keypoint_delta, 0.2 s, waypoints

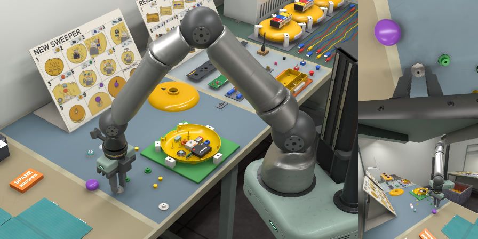R -173 1091 1212, 0 100 0, 63 0 77, 23. Base. Camera 1112, 0 58 82, 100 0 0

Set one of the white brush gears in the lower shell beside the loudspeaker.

R501505500514499518485499482 B500500500
